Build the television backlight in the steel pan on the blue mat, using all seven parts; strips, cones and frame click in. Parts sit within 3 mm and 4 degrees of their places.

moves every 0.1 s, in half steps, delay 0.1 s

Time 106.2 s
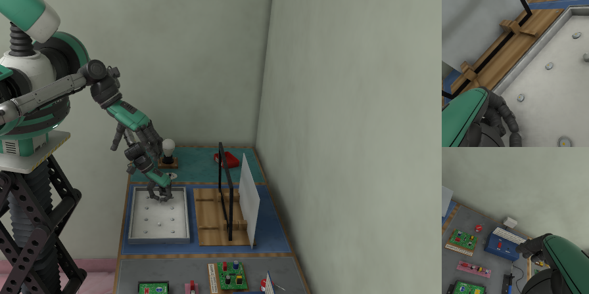C526 R450640518501600500598499483096t515488623i521606624m504606625r487607622l472604602e365612465 L453755637500600500402500518000t518462605i519448607m507457572r490460564l479461558e391660703

L500444500t500506501i499492500r500500501l500500501
L498466499t500504501m500500502r500500502
L500488500t500502501i499495501l500500501
Ll500500501
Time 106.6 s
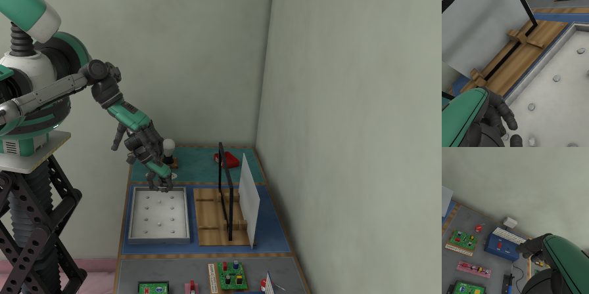C526 R450640518501600500598499483096t515488623i521606624m504606625r487607622l472604602e365612465 L454745636500600500402500518002t518466605i519442607m507457573r490460565l479461559e391655706

hold
Li500499500
hold
Lt500501502i499498502m500500501
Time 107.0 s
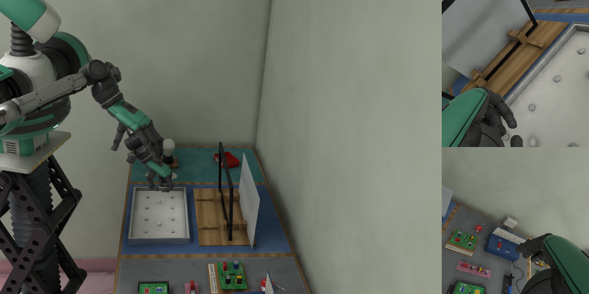C526 R450640518501600500598499483096t515488623i521606624m504606625r487607622l472604602e365612465 L454745636500600500402500518003t518466606i518439608m507457574r490460566l478461559e391655706

Lt500508508i499490511m499499511
Lt500524517i498475517m498488532
Lt500534516i502464513m497459546
Lt498534508i505469504m500441536
Lt498522500i506483499m501456515
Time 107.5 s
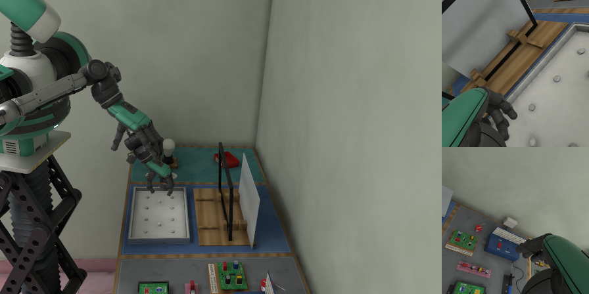C526 R450640518501600500598499483096t515488623i521606624m504606625r487607622l472604602e365612465 L454745636500600500402500518048t518490623i517412626m504443610r490460566l478461559e391655706

Lt498511498i505494499m502475502
hold
Lm501496500
L503494497500498500500t500493501i500505501m501507499
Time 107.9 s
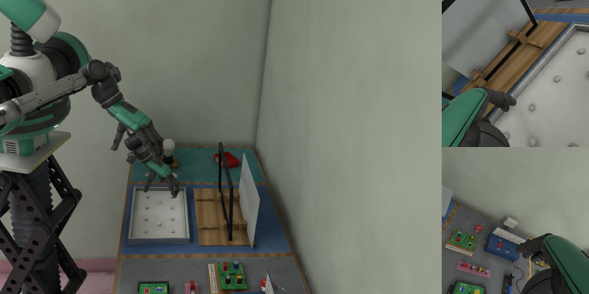C526 R450640518501600500598499483096t515488623i521606624m504606625r487607622l472604602e365612465 L454745636500600500402500518096t515512623i524395624m506394626r490460566l478461559e391655706

L511484490500496500500t500487501i500511501m500512499
L522470481500494500500t500485501i500514501m500511500
L534454472500492500500t500487500i500511500m500512500
L545440462500490500500t500487500i500510500m500512500
